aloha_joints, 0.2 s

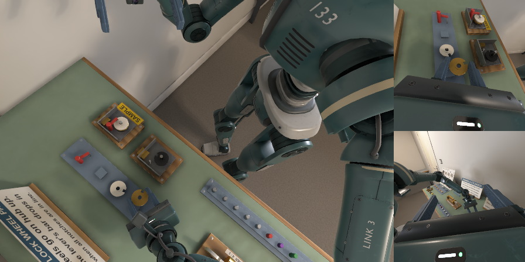R joints 40 -5 -6 110 86 -94 144, 410 26 438, -10 99 -9, 99 11 9, 110. L joints 41 66 -72 89 -44 36 -88, 465 254 63, 33 -74 -58, -92 -40 0, 43. Torso joints 506. Base. Camera 412 350 745, -17 -36 -92, -98 16 12
[0.715, 1.150, -1.254, 1.562, -0.775, 0.623, -1.531, 0.39, 0.697, -0.085, -0.097, 1.914, 1.496, -1.638, 2.522, 1.00, 0.506, 0.000, 0.000, 0.000]

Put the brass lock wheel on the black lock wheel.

[0.759, 1.223, -1.384, 1.761, -0.843, 0.321, -1.336, 0.30, 0.697, -0.085, -0.097, 1.914, 1.495, -1.638, 2.521, 1.00, 0.507, 0.000, 0.000, 0.000]
